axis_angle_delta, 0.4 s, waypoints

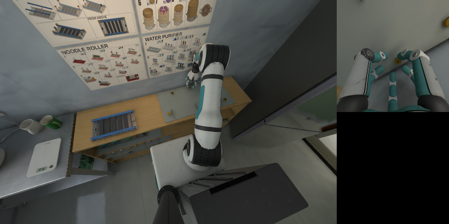R 644 -254 884, -1 0 -100, 100 0 -1, 47, tips 0 -32 146, 29 -9 146, 19 25 146, -18 25 146, -30 -10 146. Base. Camera 8 165 1631, 49 -15 -86, -30 -96 0

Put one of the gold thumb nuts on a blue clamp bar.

position: 0.3 0.1 -0.7; rotation: 0.02 -1.00 0.02 1.6; gripper: 4.8; thumb: 0.0 0.0 0.0; index: 0.1 0.0 0.0; middle: 0.1 0.1 0.0; ring: 0.0 0.1 0.0; little: -0.1 0.0 0.0
base: 0.0 0.0 0.0
